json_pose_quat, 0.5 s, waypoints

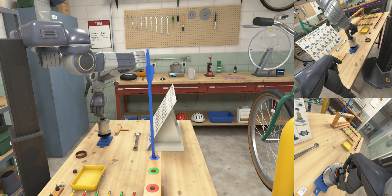R 249 -11 1003, -1 0 -100, -53 -84 0, 10, tips 17 29 107, 18 65 108, 6 43 74, -10 40 66, -21 40 59. L 326 291 1057, -25 -6 -97, -24 97 0, 71, tips 15 12 123, 15 -104 124, 6 -44 74, -10 -40 66, -21 -39 60. Base. Camera -221 -1005 1393, 60 76 -26, 78 -63 -3
{"right": {"position": [0.249, -0.011, 1.003], "rotation": [0.001, 0.960, -0.278, -0.004], "gripper": 0.010, "thumb": [0.017, 0.029, 0.107], "index": [0.018, 0.065, 0.108], "middle": [0.006, 0.043, 0.074], "ring": [-0.010, 0.040, 0.066], "little": [-0.021, 0.040, 0.059]}, "left": {"position": [0.326, 0.291, 1.057], "rotation": [0.129, 0.121, -0.984, 0.017], "gripper": 0.071, "thumb": [0.015, 0.012, 0.123], "index": [0.015, -0.104, 0.124], "middle": [0.006, -0.044, 0.074], "ring": [-0.010, -0.040, 0.066], "little": [-0.021, -0.039, 0.060]}, "base": [0.000, 0.000, 0.000]}

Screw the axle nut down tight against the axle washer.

{"right": {"position": [0.249, -0.011, 1.004], "rotation": [0.000, 0.956, -0.295, 0.000], "gripper": 0.004, "thumb": [0.017, 0.034, 0.107], "index": [0.018, 0.062, 0.108], "ring": [-0.010, 0.040, 0.065]}, "left": {"position": [0.326, 0.290, 1.057], "index": [0.015, -0.106, 0.124]}}
